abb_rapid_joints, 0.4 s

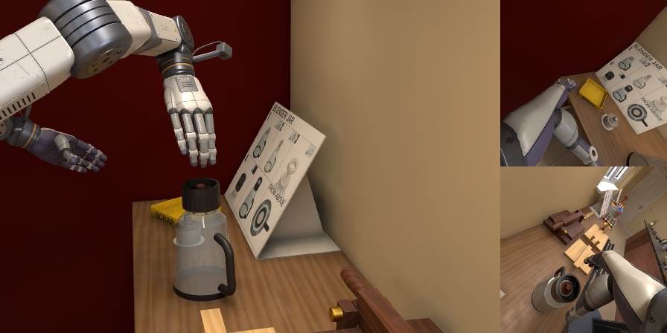R joints 120 15 -124 65 107 -114 145, 603 -213 274, 0 0 -100, -33 -94 0, 96, tips 15 -12 123, 21 106 124, 4 106 125, -13 107 122, -28 104 102. L joints 25 22 -16 129 20 -89 100, 560 134 184, 46 -72 -53, -72 -64 25, 96, tips 16 36 106, 21 -130 107, 4 -130 108, -13 -131 105, -31 -125 83. Torso joints 623. Base. Camera 12 -1028 541, 63 72 -29, 75 -66 -2
T_ROB_R: MoveAbsJ [119.8,14.8,-123.6,64.7,106.5,-113.6,144.7], vmax, fine, tool0;
T_ROB_R: g_MoveTo 96.0;
T_ROB_R: Set_thumb [15.0,-12.1,123.1];
T_ROB_R: Set_index [21.1,105.7,124.2];
T_ROB_R: Set_middle [4.0,106.4,125.3];
T_ROB_R: Set_ring [-12.5,106.7,121.6];
T_ROB_R: Set_little [-28.1,104.4,102.2];
T_ROB_L: MoveAbsJ [24.8,21.9,-15.9,129.0,19.8,-89.1,100.2], vmax, fine, tool0;
T_ROB_L: g_MoveTo 96.0;
T_ROB_L: Set_thumb [15.5,36.4,105.9];
T_ROB_L: Set_index [21.0,-129.6,106.8];
T_ROB_L: Set_middle [3.8,-130.0,108.0];
T_ROB_L: Set_ring [-12.7,-131.0,104.6];
T_ROB_L: Set_little [-30.7,-125.2,83.2];
Set_torso [623.2];
Set_base [0.0,0.0,0.0];

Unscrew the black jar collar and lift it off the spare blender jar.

T_ROB_R: MoveAbsJ [118.5,13.9,-123.8,61.5,108.5,-115.2,148.6], vmax, fine, tool0;
T_ROB_R: Set_thumb [14.9,-12.0,123.1];
T_ROB_R: Set_index [21.1,105.6,124.2];
T_ROB_R: Set_middle [3.9,106.3,125.3];
T_ROB_R: Set_ring [-12.6,106.7,121.6];
T_ROB_R: Set_little [-28.1,104.3,102.2];
T_ROB_L: MoveAbsJ [24.3,15.6,-25.6,121.1,17.9,-70.8,93.6], vmax, fine, tool0;
T_ROB_L: Set_thumb [15.4,36.4,105.8];
T_ROB_L: Set_index [20.9,-130.0,106.6];
T_ROB_L: Set_middle [3.9,-130.0,107.9];
T_ROB_L: Set_ring [-12.6,-131.1,104.5];
T_ROB_L: Set_little [-30.7,-124.8,83.8];
Set_base [0.0,0.1,0.0];
